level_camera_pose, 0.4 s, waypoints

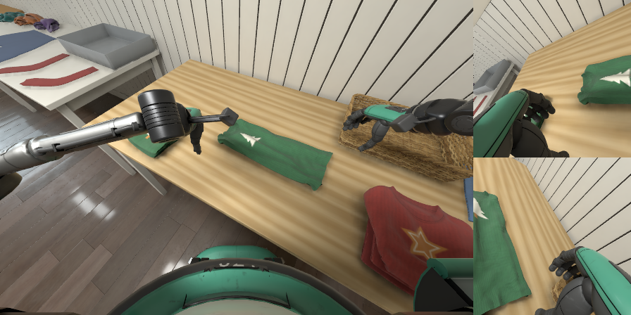R 352 347 318, -1 100 9, -19 -9 98, 62, tips 15 8 125, 21 85 125, 4 86 125, -13 86 122, -28 88 110. L -110 345 306, -2 100 8, 10 9 -99, 62, tips 15 -9 125, 21 -85 125, 4 -85 126, -13 -86 121, -27 -88 109. Base. Head 0 49. Camera 499, 0 82 57, 100 0 0
R588587330499600509481491598062t500500500i500500500m500500500r500500500l500500500 L473586327498600508510509401062t500500500i500500500m500500500r500500500l500500500 B500500500 E500500

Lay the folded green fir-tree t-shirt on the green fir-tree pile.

R573592339491600497443498582064t500498500i500501500m500501500r500502500l501502500 L492591327507599511536508407064t500502500i500498500m500498500r500498500l500498500
